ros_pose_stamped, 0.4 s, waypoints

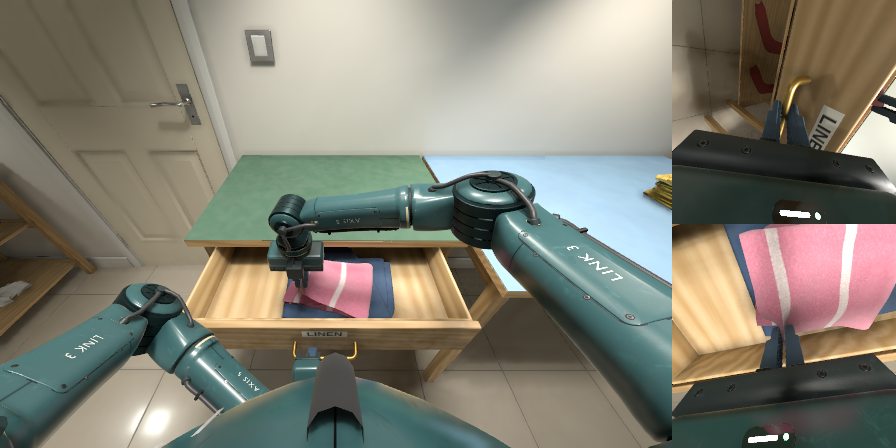R 442 81 122, 4 1 -100, 0 -100 -1, 6. L 311 53 22, 78 1 -63, 63 1 78, 10. Base. Head 0 41. Camera 113 0 593, 75 0 -66, 0 -100 0
right_pose: {position: {x: 0.4416, y: 0.0815, z: 0.1221}, orientation: {x: -1.000, y: 0.000, z: -0.018, w: 0.003}}
right_gripper: {position: 0.0064}
left_pose: {position: {x: 0.3110, y: 0.0526, z: 0.0224}, orientation: {x: 0.634, y: 0.641, z: 0.308, w: 0.304}}
left_gripper: {position: 0.0097}
base: {forward: 0.0000, left: 0.0000, turn_left: 0.000}
head: {pan: -0.002, tilt: 0.721}

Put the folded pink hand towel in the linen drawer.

right_pose: {position: {x: 0.4454, y: 0.0870, z: 0.1065}, orientation: {x: -1.000, y: 0.000, z: -0.018, w: 0.003}}
right_gripper: {position: 0.0077}
left_pose: {position: {x: 0.3077, y: 0.0498, z: 0.0196}, orientation: {x: 0.636, y: 0.643, z: 0.300, w: 0.303}}
left_gripper: {position: 0.0000}
base: {forward: 0.0001, left: 0.0000, turn_left: 0.000}
